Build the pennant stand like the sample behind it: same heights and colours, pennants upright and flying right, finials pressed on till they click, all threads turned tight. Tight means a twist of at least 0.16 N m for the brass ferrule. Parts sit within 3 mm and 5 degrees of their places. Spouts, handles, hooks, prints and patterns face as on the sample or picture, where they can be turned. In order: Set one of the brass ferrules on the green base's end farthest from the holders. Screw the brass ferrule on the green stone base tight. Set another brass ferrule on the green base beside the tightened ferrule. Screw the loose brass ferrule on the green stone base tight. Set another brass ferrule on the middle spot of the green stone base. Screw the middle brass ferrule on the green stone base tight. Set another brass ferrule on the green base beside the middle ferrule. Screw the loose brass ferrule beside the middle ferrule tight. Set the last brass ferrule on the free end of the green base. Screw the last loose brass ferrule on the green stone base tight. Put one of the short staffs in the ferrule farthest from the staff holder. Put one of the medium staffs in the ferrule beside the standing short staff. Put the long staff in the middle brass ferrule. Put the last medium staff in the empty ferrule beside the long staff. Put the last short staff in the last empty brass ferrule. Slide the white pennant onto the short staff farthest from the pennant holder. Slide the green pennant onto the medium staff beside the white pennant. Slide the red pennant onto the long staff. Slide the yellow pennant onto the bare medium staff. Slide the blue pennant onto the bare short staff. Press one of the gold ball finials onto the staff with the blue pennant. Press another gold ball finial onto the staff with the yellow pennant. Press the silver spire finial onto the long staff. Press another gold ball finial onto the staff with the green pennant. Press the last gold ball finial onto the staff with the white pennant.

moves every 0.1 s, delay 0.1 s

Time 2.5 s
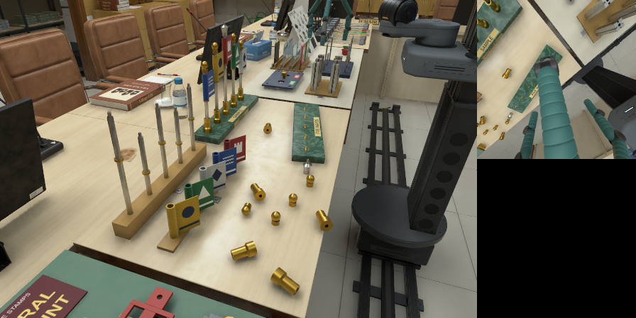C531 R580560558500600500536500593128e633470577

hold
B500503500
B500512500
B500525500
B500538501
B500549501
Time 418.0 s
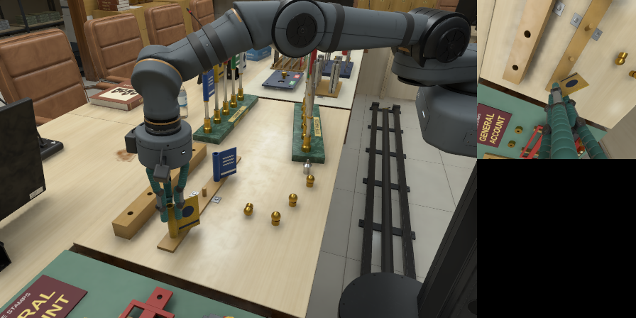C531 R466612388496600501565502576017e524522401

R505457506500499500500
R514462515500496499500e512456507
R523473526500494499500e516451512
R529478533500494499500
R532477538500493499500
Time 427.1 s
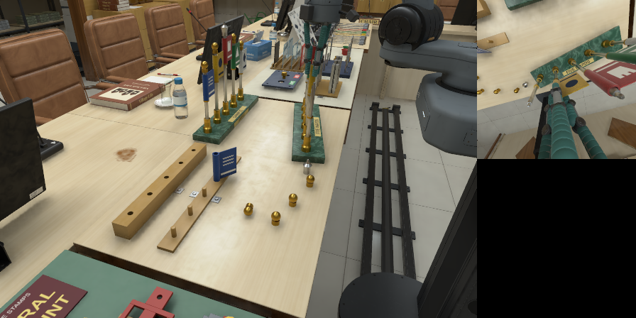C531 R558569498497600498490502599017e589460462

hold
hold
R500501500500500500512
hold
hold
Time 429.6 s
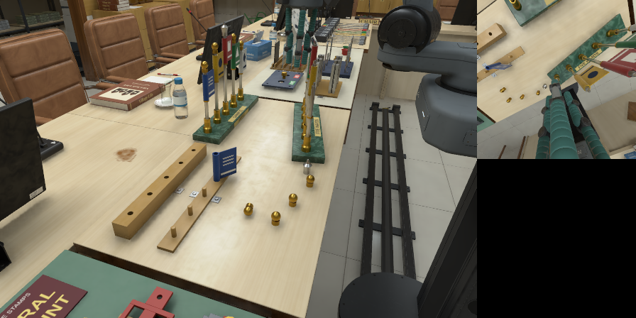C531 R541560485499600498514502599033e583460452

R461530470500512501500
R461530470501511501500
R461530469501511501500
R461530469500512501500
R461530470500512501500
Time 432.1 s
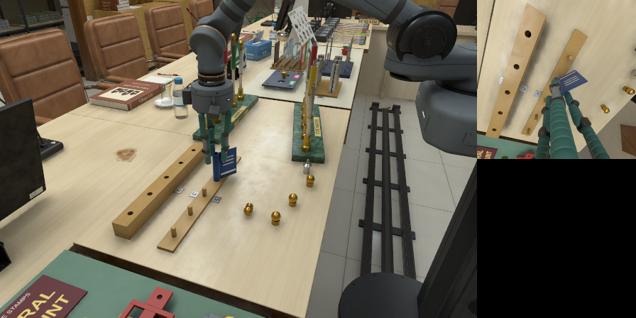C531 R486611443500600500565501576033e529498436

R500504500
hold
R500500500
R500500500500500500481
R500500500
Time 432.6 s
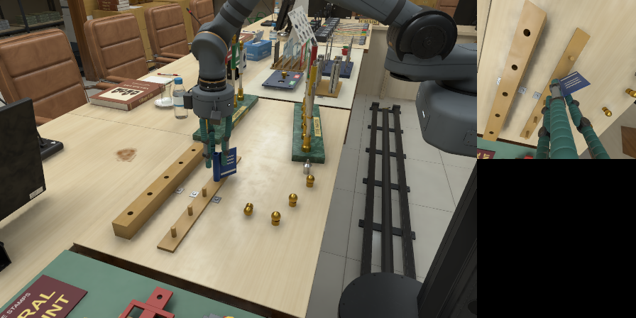C531 R486613442499600500565501576033e529498436

hold
hold
hold
hold
hold
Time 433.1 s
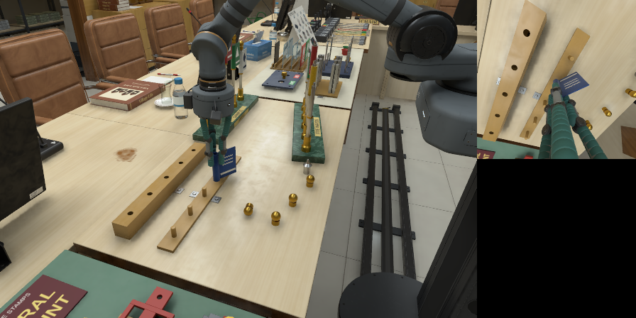C531 R486613443500600500565500576018e529498436

R499500500500500500496
hold
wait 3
R500493500
R500484500
R500474500
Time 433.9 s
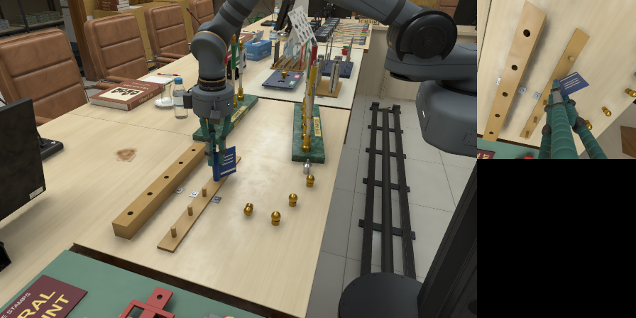C531 R486611443500600500565500576017e530496436

R500470500
R500473500
R500480499
R500489500
R500495500
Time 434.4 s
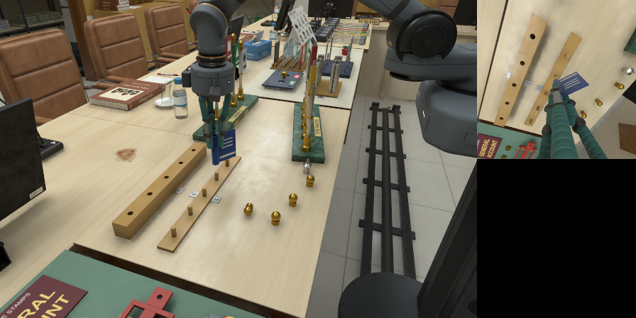C531 R486599442499600500565501576017e534490435

hold
hold
hold
B500497500
B500488500
B500474500
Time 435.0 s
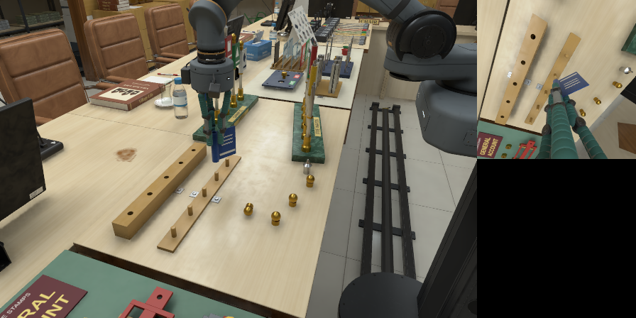C531 R487597443500600500565500576017e535489437

B500460500
B500449500
B500442500
B500438500
B501438500
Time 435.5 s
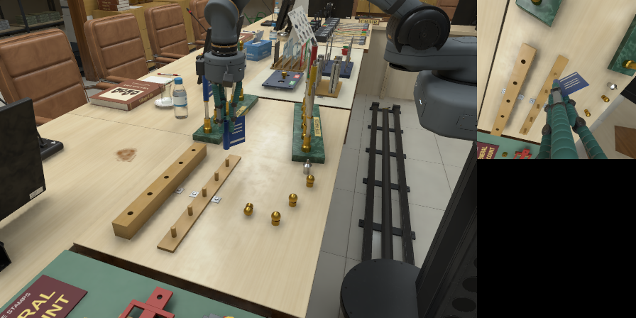C531 R494597463499600500565500576017e542489456

B501440500
B500446500
B500455500
B500466500
B500479500
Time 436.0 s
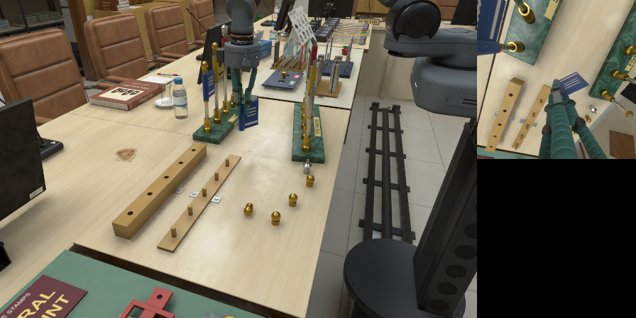C531 R506597494499600499565501576017e554489488

B500492500
hold
hold
hold
hold
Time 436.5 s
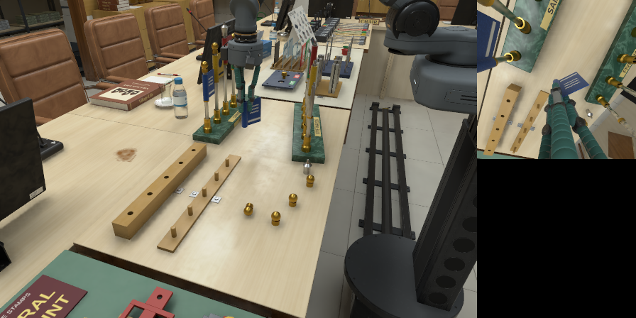C531 R507597496500600500565500576017e555489489

hold
hold
R501499499
R504494496500498500500
R509487493500495500500
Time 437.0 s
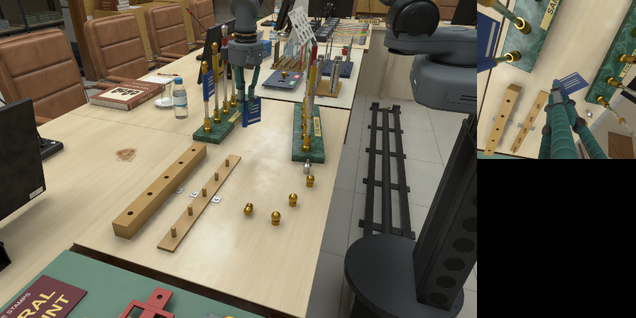C531 R507597496499600500565500576017e555488489

R517477491500492499500
R525470489500489499500
R530465489500487499500
R532462489500486499500
R532461489500486499500
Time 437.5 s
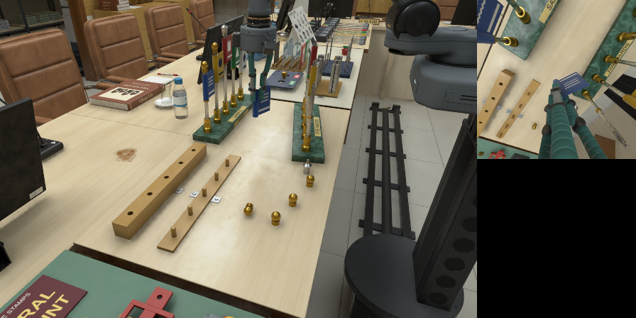C531 R519582491499600500550501587017e570473485

R532462488500486498500
R532463488500486498500
R532462488500485498500
R532462489500486499500
R532462489500486499500
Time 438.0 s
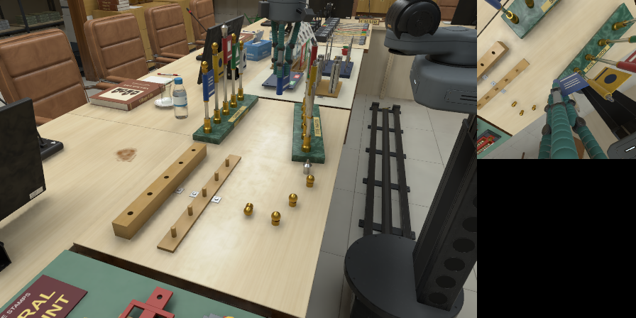C531 R536562485499600500525500597017e592462481

R531462488500486498500
R531463489500486498500
R528468490500486498500
R524477491500487498500
R514493494500490499500
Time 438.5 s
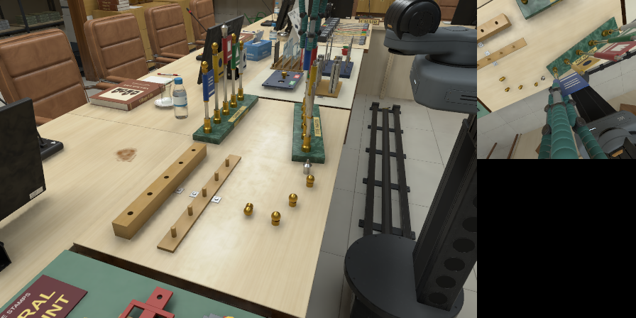C531 R550545479499600500502500600017e609459480

R506506498500494499500
R501509499500497499500
R500505500
R500501500500499500500
hold
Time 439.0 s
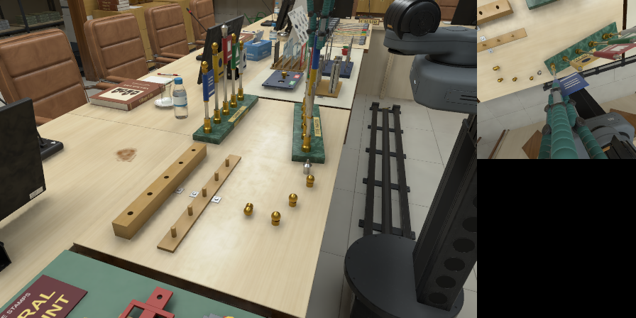C531 R554545478500600500491500600017e612459480

hold
hold
R500501500
R501503500
R501505500499501501500
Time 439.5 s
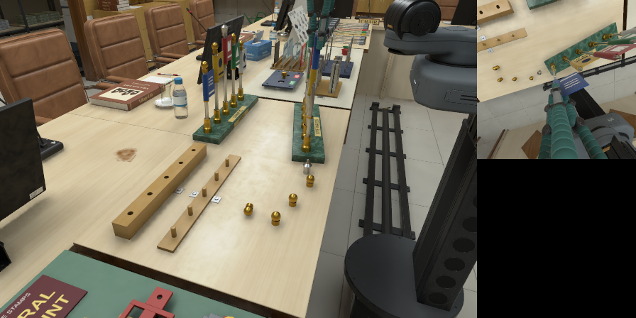C531 R554545478500600500491500600017e612459480

R501505500
R501505500
R501505500
R501505500
R501505500499500501500
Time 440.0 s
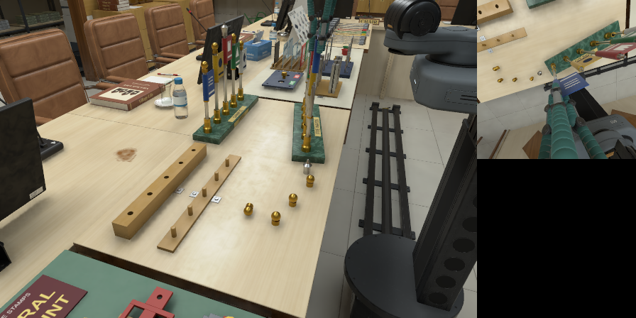C531 R555548478499600499492501600017e612459480

R501505500
R501505500
R500505500
R500505500
R500505500
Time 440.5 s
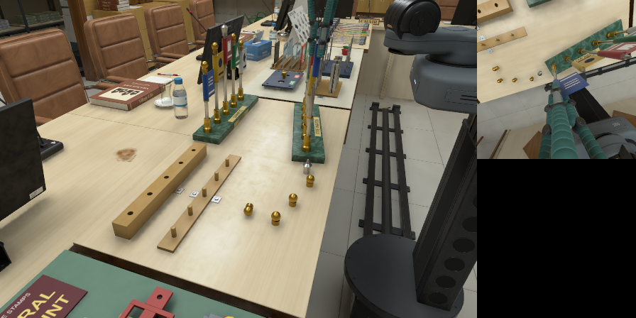C531 R555551478498600499491501600017e612459480

R500505500
R500506500
R500506500
R500505500
R500505500
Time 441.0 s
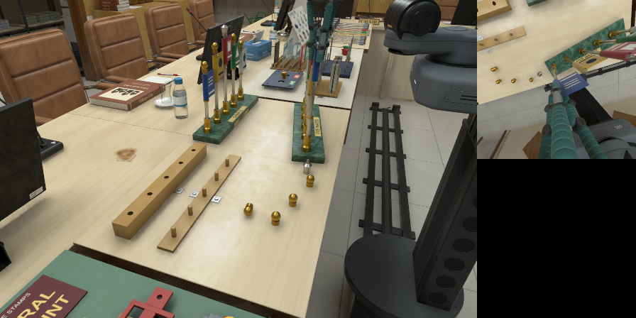C531 R555554478498600499492501600017e611459480

R500505500
R500505500
R501506499
R500506499
R500505500
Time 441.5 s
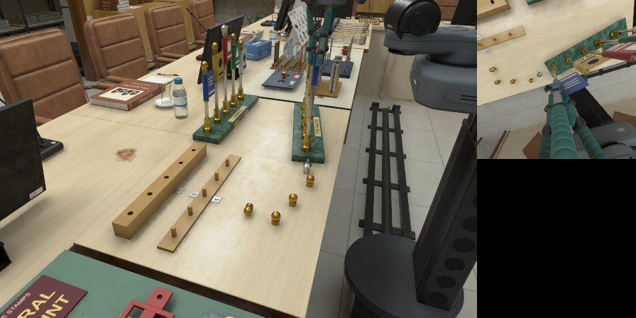C531 R555557478498600499492501600017e610459480

R500505500
R500504500
R500502500
hold
hold
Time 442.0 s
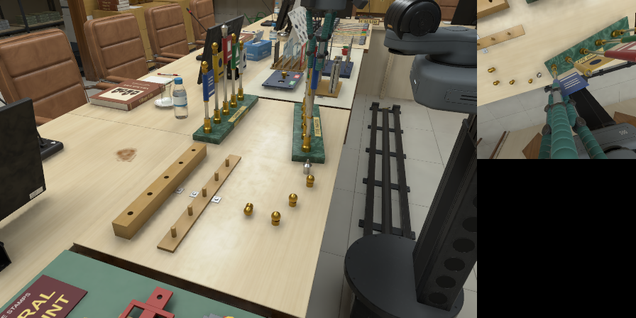C531 R555559477498600499492501600017e609459480

R500505500
R500511500500500501500
R500519499
R501524499
R500528499
